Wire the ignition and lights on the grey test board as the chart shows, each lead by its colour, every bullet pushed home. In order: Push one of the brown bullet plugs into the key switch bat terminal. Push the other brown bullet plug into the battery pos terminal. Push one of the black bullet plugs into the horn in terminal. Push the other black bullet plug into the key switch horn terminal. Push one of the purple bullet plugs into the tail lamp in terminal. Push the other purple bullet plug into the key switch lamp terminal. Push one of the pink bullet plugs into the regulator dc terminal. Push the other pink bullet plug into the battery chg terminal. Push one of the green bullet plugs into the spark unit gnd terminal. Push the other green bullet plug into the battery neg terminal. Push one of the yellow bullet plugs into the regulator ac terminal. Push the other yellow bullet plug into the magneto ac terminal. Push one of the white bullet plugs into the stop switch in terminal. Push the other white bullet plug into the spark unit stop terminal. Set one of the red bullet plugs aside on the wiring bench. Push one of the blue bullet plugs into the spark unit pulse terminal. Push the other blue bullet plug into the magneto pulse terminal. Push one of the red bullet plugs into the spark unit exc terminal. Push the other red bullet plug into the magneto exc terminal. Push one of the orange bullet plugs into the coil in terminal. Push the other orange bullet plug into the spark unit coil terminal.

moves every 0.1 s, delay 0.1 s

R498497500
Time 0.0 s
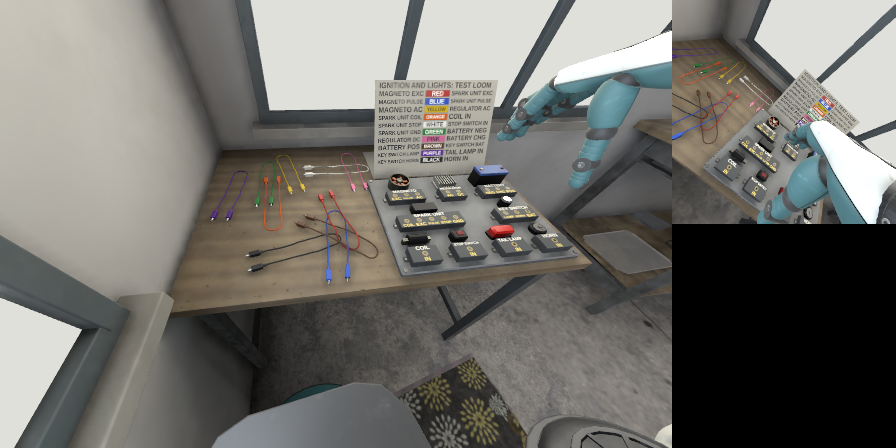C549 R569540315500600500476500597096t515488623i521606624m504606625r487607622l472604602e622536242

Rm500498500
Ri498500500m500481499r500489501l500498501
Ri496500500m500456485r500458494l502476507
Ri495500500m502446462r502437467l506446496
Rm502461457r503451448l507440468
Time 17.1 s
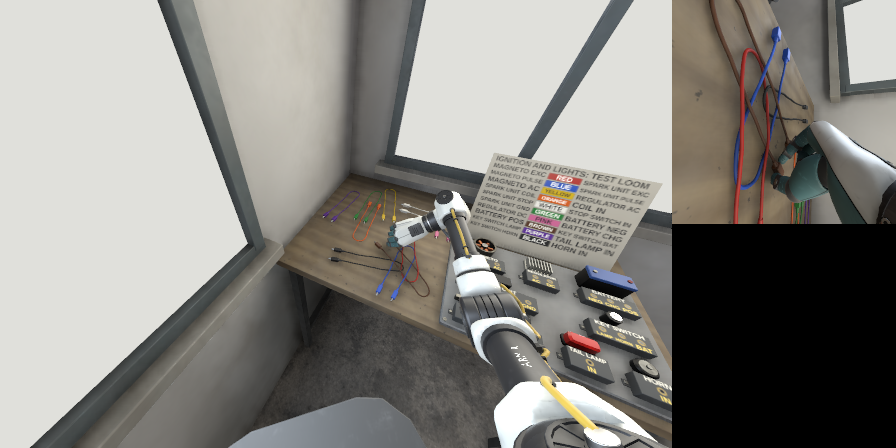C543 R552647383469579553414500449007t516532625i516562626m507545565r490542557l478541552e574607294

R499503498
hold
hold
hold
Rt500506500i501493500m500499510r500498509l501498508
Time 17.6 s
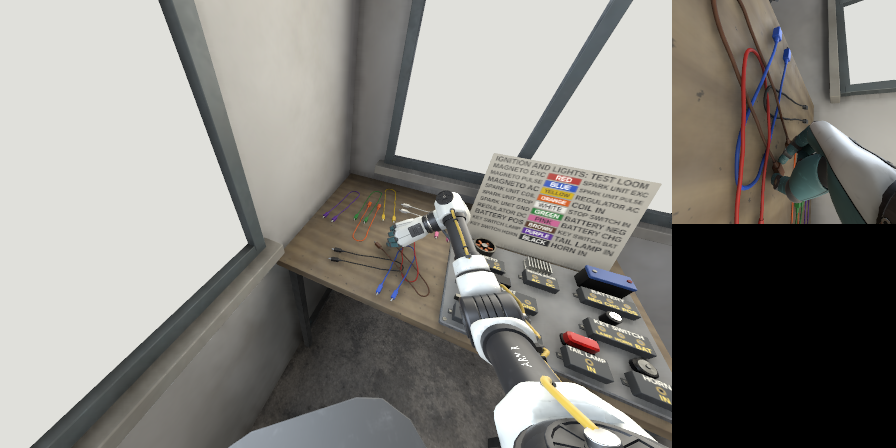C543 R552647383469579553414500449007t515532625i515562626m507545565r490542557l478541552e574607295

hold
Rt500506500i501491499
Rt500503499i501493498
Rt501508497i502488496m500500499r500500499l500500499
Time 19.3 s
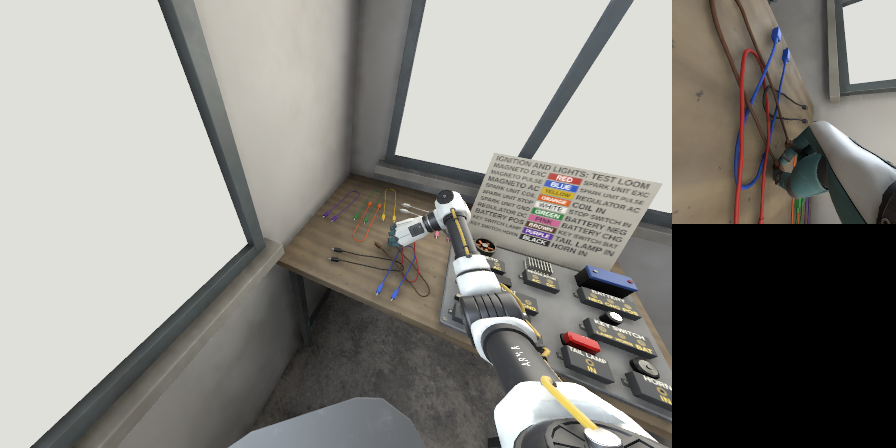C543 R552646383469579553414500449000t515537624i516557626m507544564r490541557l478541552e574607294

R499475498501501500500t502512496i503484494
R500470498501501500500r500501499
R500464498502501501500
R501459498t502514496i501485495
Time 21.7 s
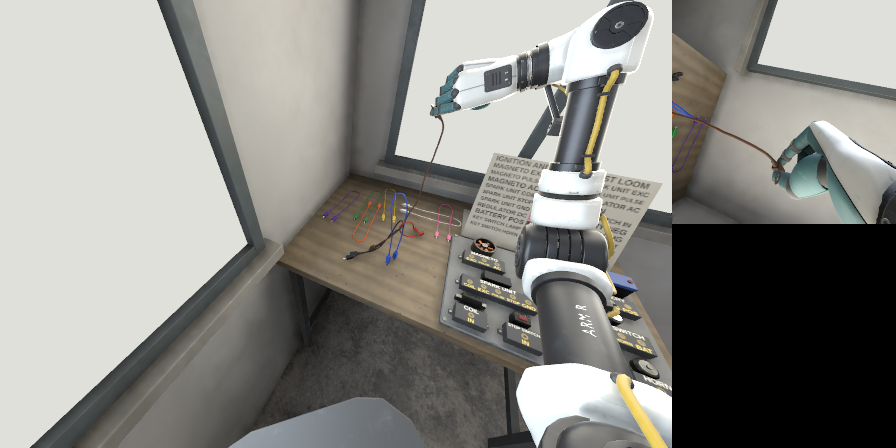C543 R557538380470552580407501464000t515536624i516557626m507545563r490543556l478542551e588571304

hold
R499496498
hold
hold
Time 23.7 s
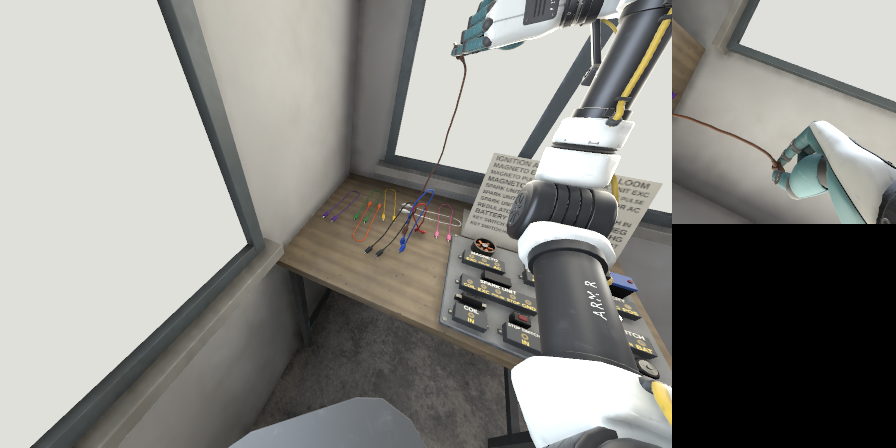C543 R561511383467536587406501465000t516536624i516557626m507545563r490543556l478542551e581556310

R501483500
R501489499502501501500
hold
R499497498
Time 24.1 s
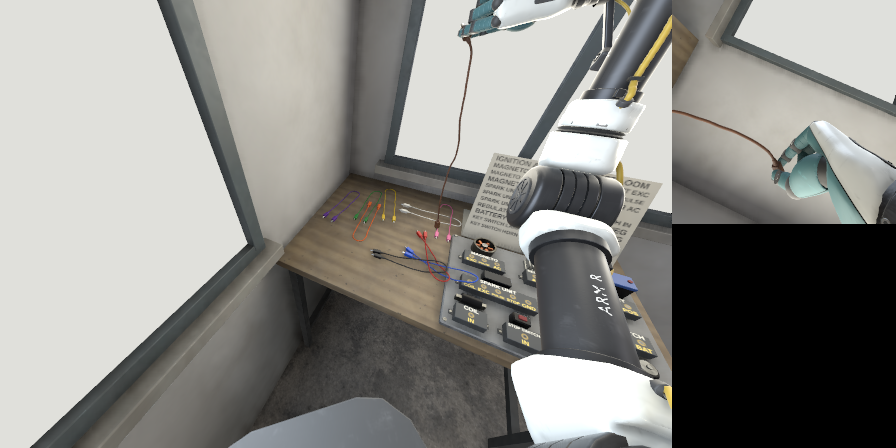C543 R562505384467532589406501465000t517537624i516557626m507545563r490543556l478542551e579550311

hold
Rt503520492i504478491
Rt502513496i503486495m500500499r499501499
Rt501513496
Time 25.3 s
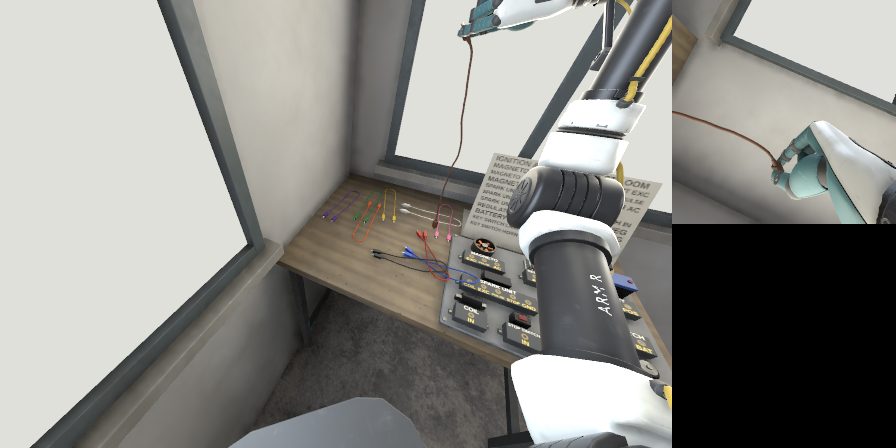C543 R562505384467532589406501465000t517536624i517558627m507545562r490543555l478542551e579551311

hold
hold
hold
hold
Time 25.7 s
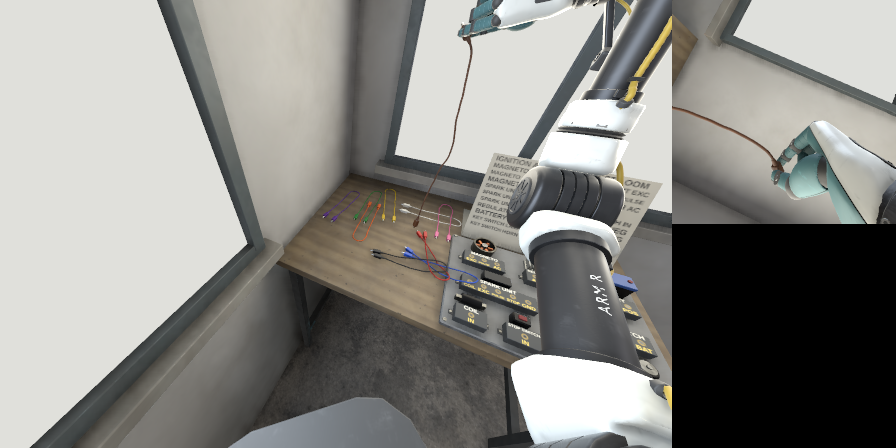C543 R562505384467532589406501465000t517536624i517558627m507545562r490543555l478542551e579551311

hold
hold
hold
hold
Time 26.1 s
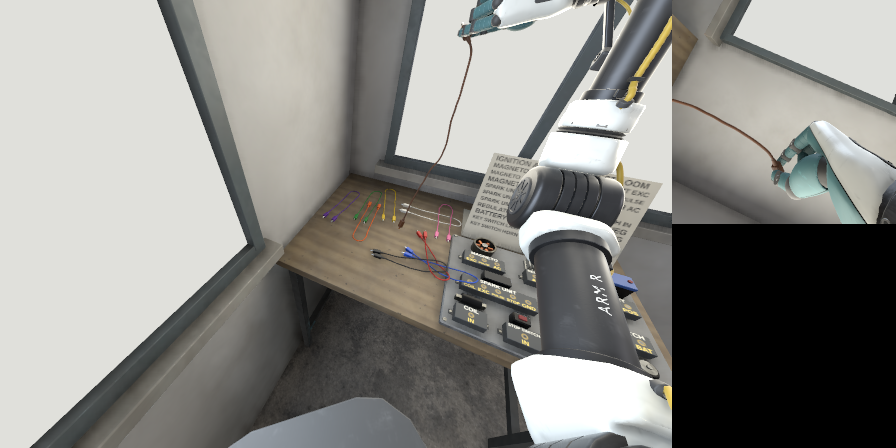C543 R562505384467532589406501465000t517536624i517558627m507545562r490543555l478542551e579551311

hold
hold
hold
hold
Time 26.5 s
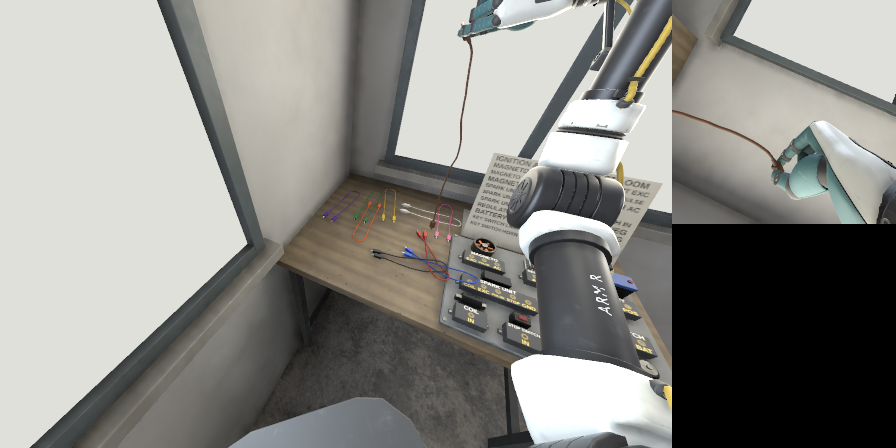C543 R562505384467532589406501465000t517536624i517558627m507545562r490543555l478542551e579551311

hold
hold
hold
hold
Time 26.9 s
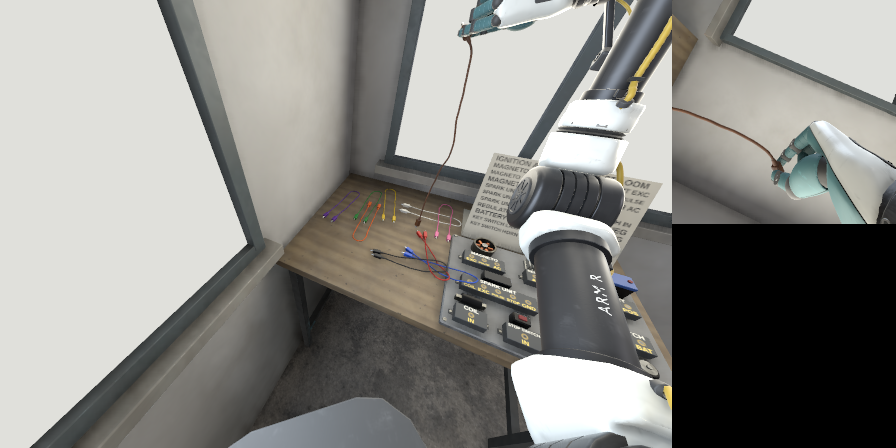C543 R562505384467532589406501465000t517536624i517558627m507545562r490543555l478542551e579551311

hold
hold
hold
hold
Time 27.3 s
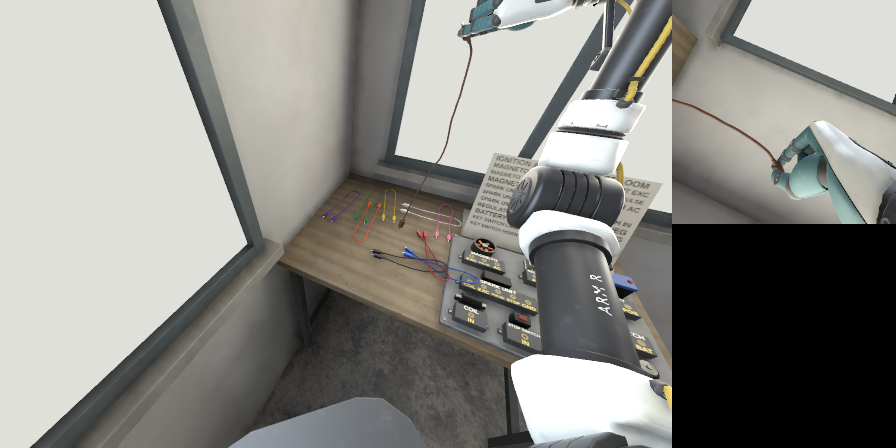C543 R562505384467532589406501465000t517536624i517558627m507545562r490543555l478542551e579551311

hold
hold
hold
hold
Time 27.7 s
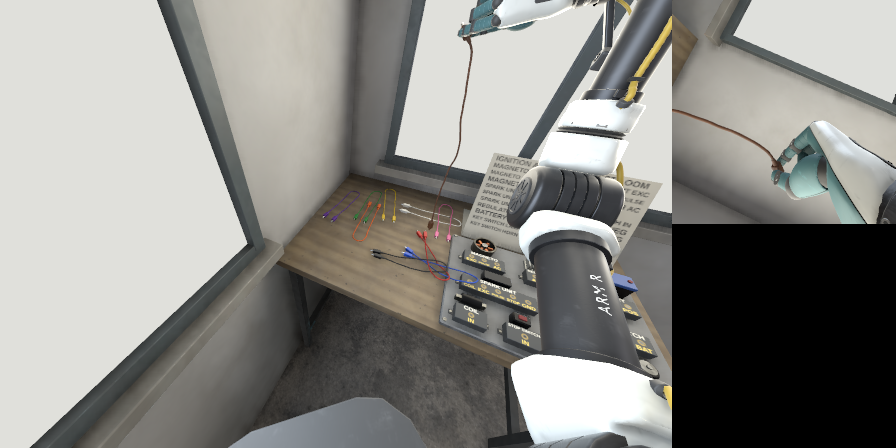C543 R562505384467532589406501465000t517536624i517558627m507545562r490543555l478542551e579551311

hold
hold
hold
hold
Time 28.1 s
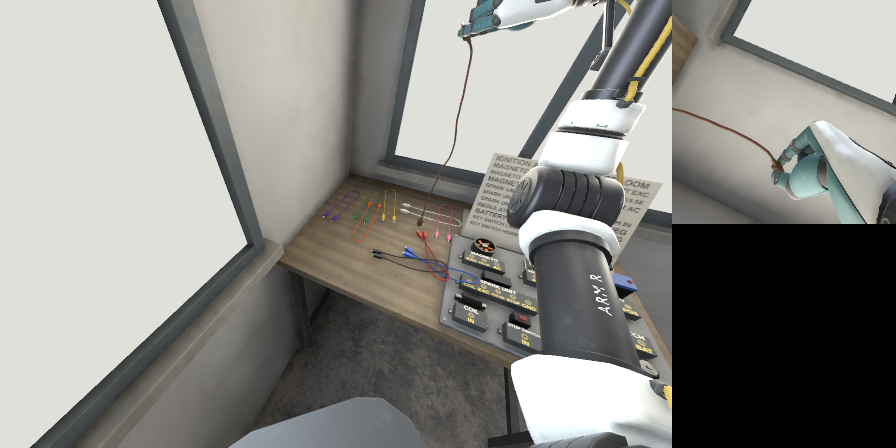C543 R562505384467532589406501465000t517536624i517558627m507545562r490543555l478542551e579551311

hold
hold
Rt500513495m500500501
hold
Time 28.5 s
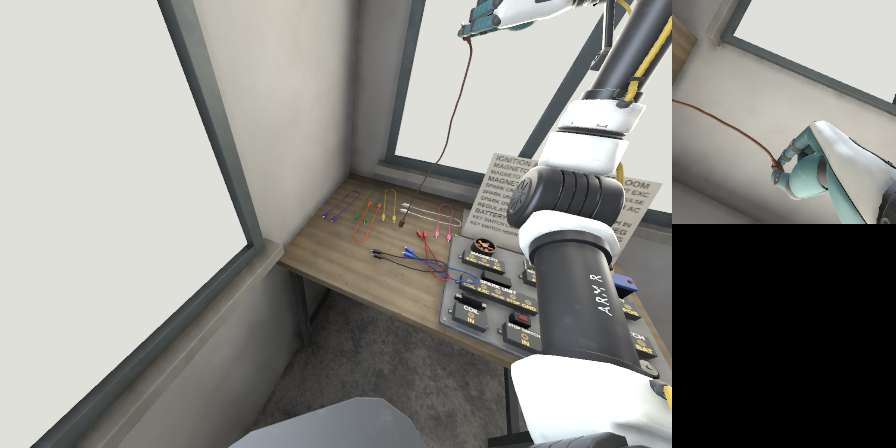C543 R562505384467532589406501465000t517536624i517558627m507545562r490543555l478542551e579551311

hold
hold
hold
hold
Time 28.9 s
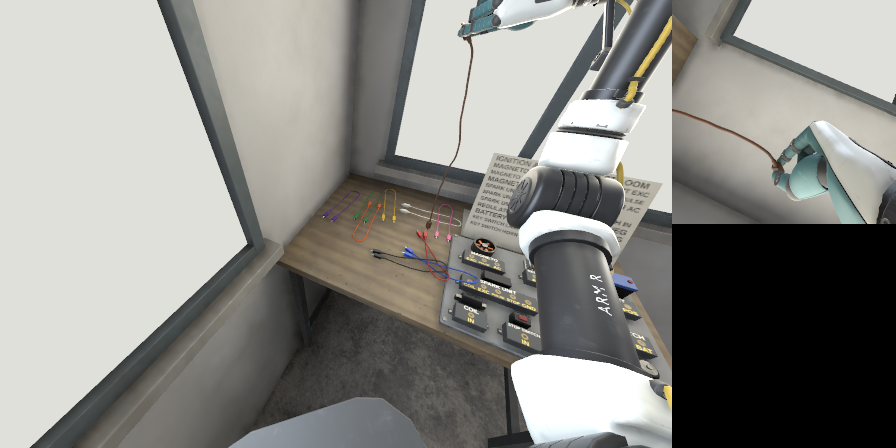C543 R562505384467532589406501465001t516536624i517557627m507545563r490543555l478542551e579551311

hold
hold
hold
hold
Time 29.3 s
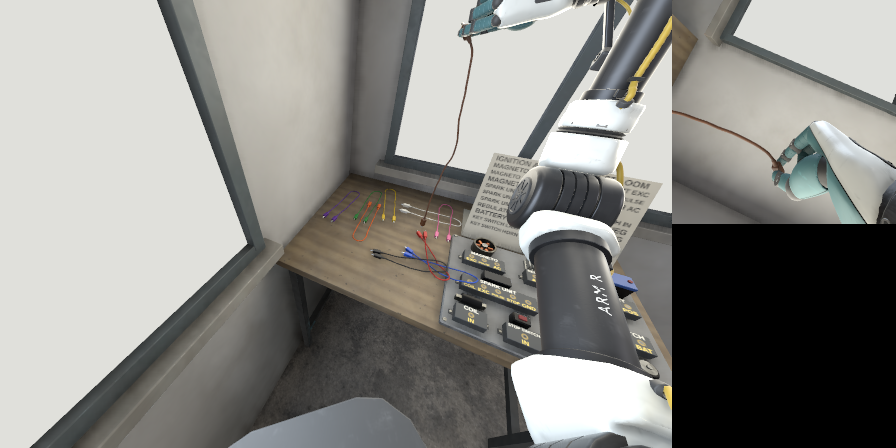C543 R562505384467532589406501465001t516536624i517557627m507545563r490543555l478542551e579551311

hold
hold
hold
hold
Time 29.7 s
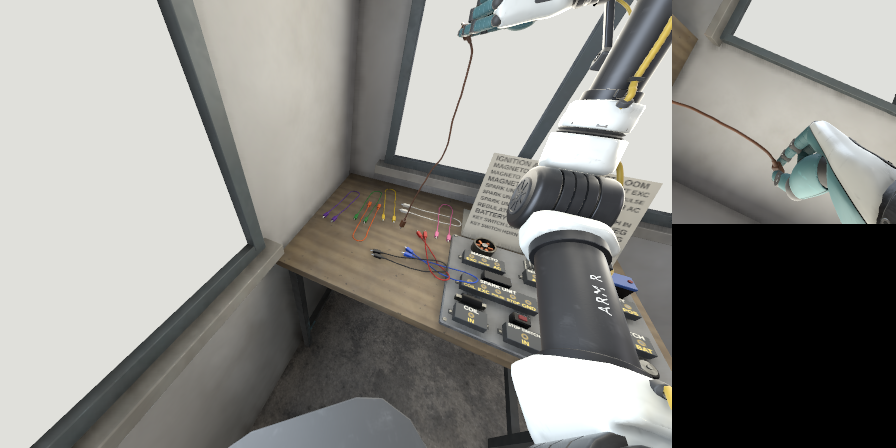C543 R562505384467532589406501465001t516536624i517557627m507545563r490543555l478542551e579551311

R499497498
R499496498
R499496498
R499496498
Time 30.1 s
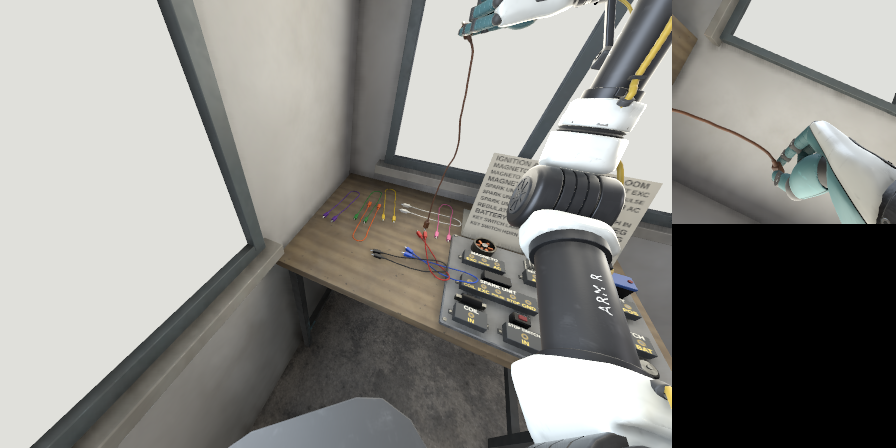C543 R562505384467532589406501465001t516536624i517557627m507545563r490543555l478542551e579550311

R499496499
R499496498
R498497498
hold
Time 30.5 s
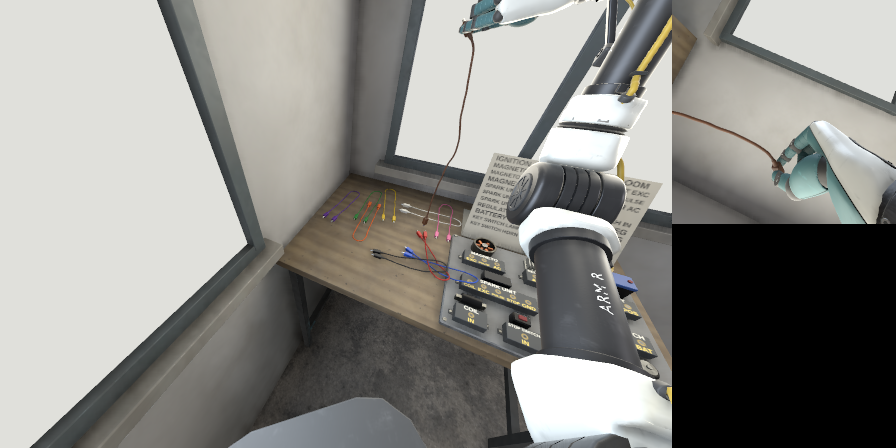C543 R562504384467532589406501465001t516536624i517557627m507545563r490543555l478542551e578549311

Rt502514496i502485494
hold
hold
hold
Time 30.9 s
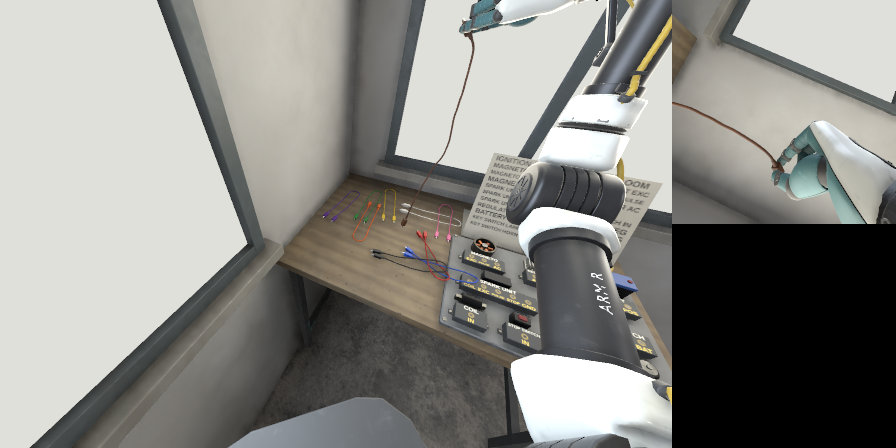C543 R562504384467532589406501465001t516535625i517557626m507545563r490543555l478542551e578549311

hold
B499498494
B498494483
B496489469
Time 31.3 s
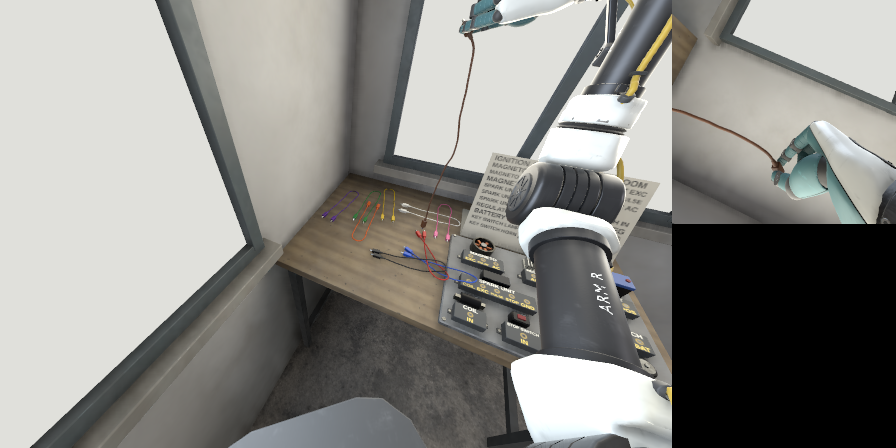C543 R562504384467532589406501465001t516535625i517557626m507545563r490543555l478542551e578549312

B494484456
B491479444
B490476435
B489474428
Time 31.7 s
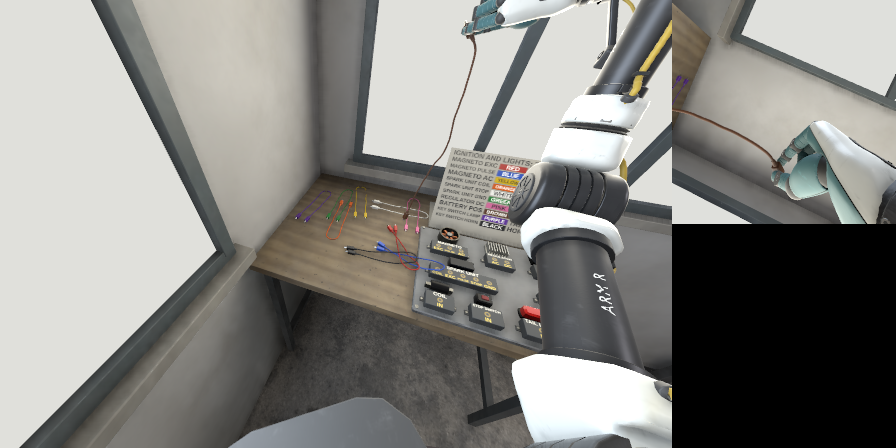C543 R564503385468532589406501465001t516535625i517557626m507545563r490543555l478542551e579550315

B488472422
B488471420
B488471419
B488472420
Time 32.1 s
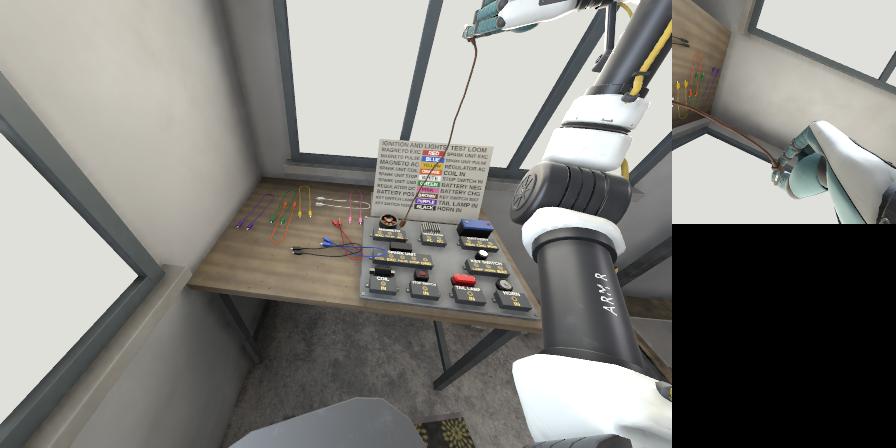C542 R565504386467532589406501465001t516535625i517557626m507545563r490543555l478542551e578549316

B488474423
B489476429
B490478437
B492481447
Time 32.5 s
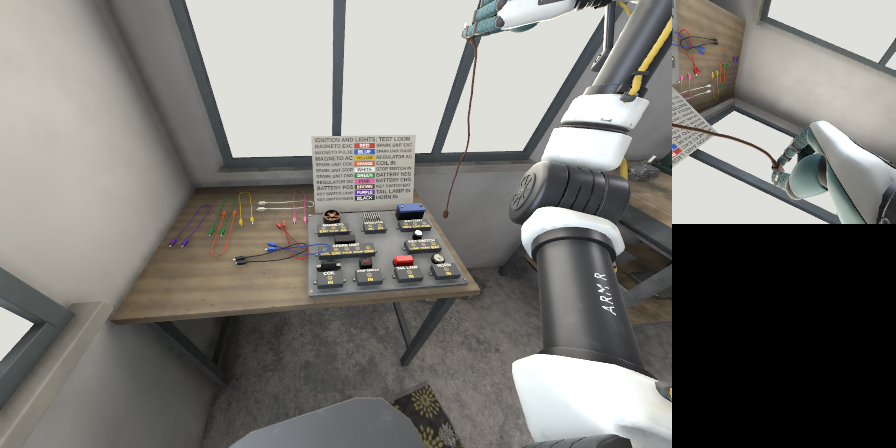C542 R565504386467532589406501465001t516535625i517557626m507545563r490543555l478542550e578549316

R500501504 B494484457
B496489470
B497494482
hold
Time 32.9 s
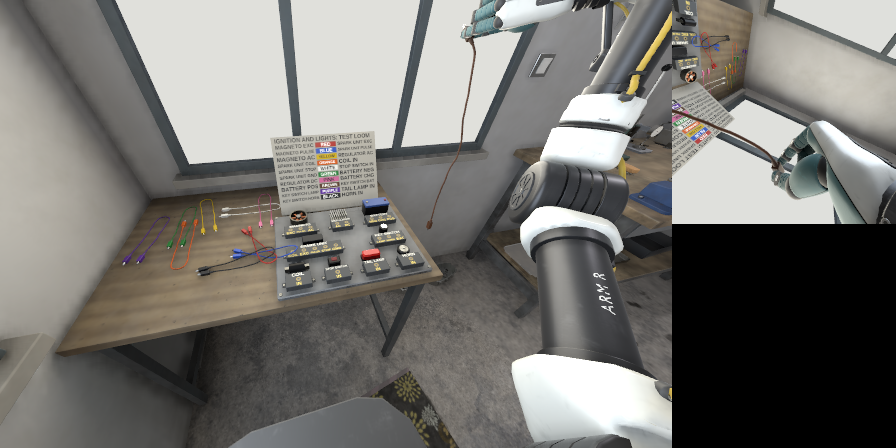C542 R564504386467532589406501465001t516535625i517557626m507545563r490543555l478542550e580549315

hold
hold
R503501503500500500500
hold
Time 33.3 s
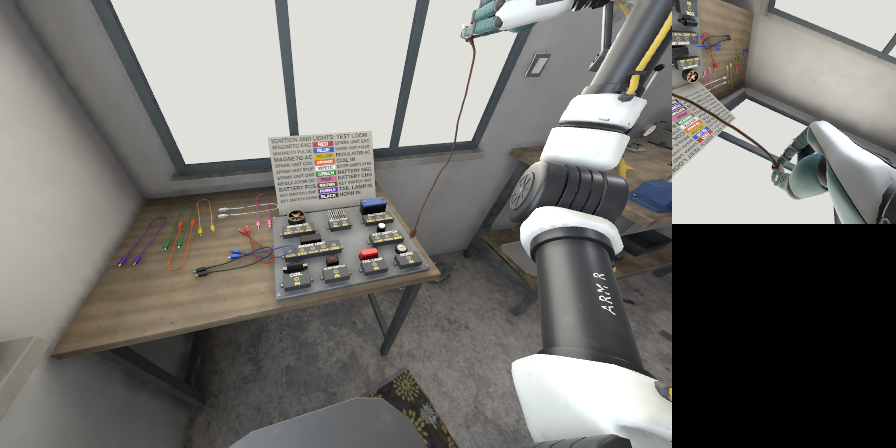C542 R564504386467532589406501465001t516535625i517557626m507545563r490543555l478542550e582549314

hold
R502500502
hold
hold
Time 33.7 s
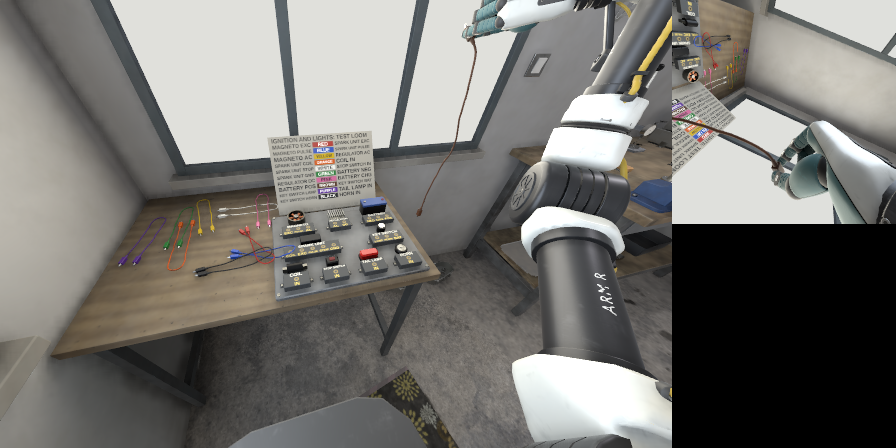C542 R565504386467532589406501465001t516535625i517557626m507545563r490543555l478542550e582549314

hold
hold
hold
R500501503499501500500t503519493i503482493
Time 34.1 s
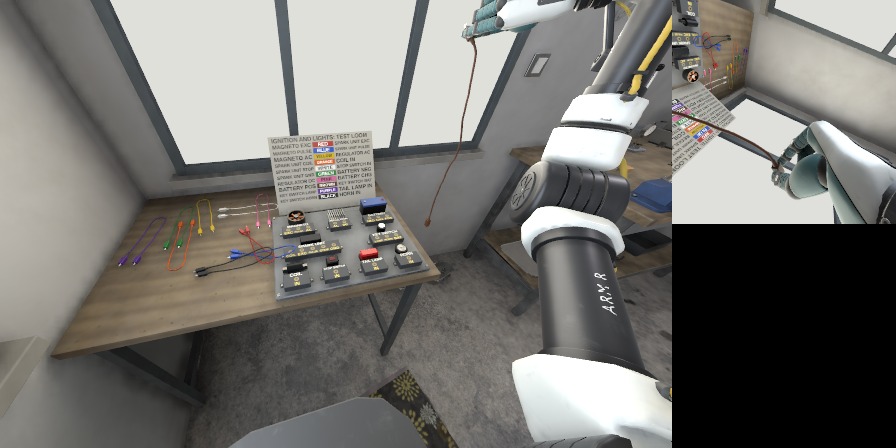C542 R565504386467532589406501465001t516535625i517557626m507545563r490543555l478542550e582549314

R499502505497502501500t503520493i503481493
R496503507495503502500i502480492
R495504508493504503500i500479491
R493504509491506503500
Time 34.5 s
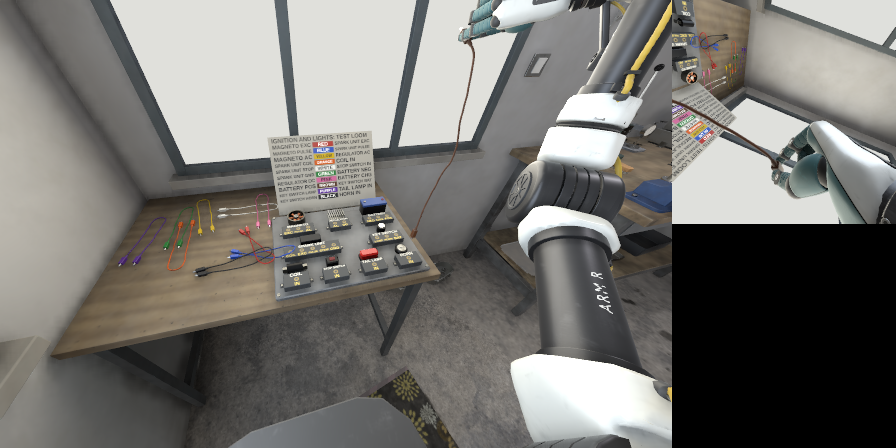C542 R563505387469535588405498468000t516536624i519557627m507545563r490543555l478542550e581549315

R492505509489507503500
R489505510486509504500
R488506510484510505500t506519493i496478490
R486507511482512506500
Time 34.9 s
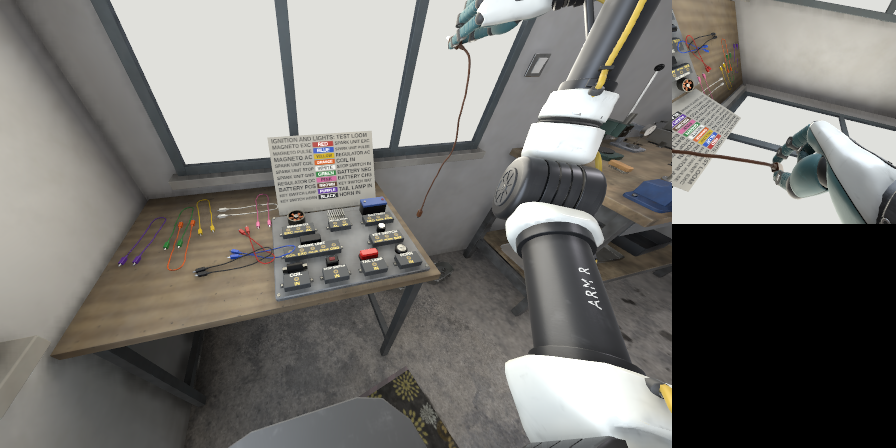C542 R560507390476548585403489479000t514537624i524556626m507545563r490543555l478542550e576549317

R486508511481513506500t509519493
R484509512479514508500i501480492
R483510512478514509500
R482510512476515510500t502520492
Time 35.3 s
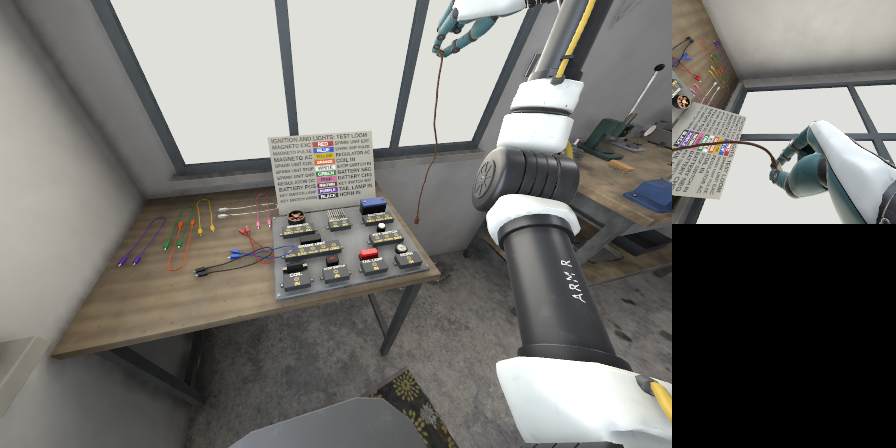C542 R554511393484567573403476501000t520536625i519557626m507545563r490543555l478542550e568546319

R482511512475516511500
R483511511476517512500
R484511509477517513500t501519493i500479491
R485511508477517513500
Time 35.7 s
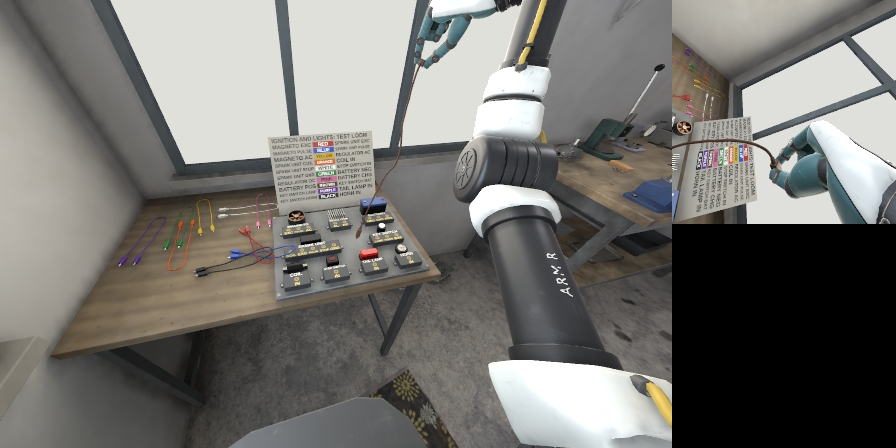C542 R547516395485585551411466531000t520536625i520557627m507545563r490543555l478542550e560543321

R485511508477517513500
R486512507477517513500
R487512507477517514500
R488513506478518514500
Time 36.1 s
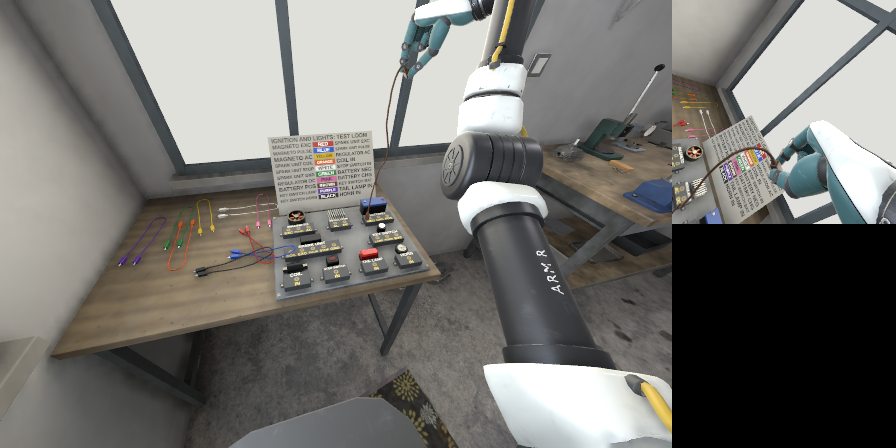C542 R540520396478594527428466561000t520536625i519557627m507545563r490543555l478542550e555541322

R489513506478518515500
R491514505479518515500
R492514504481517516500
R493513503483516515500
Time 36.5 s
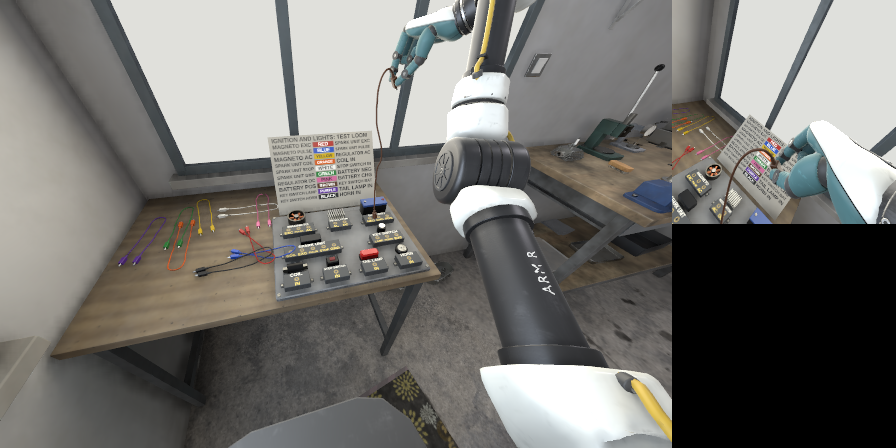C542 R535525397462592507452474584000t520536625i519557627m507545563r490543555l478542550e553543322

R495512503484515515500
R496511503486513514500
R497511502488512513500
R498510502490511511500
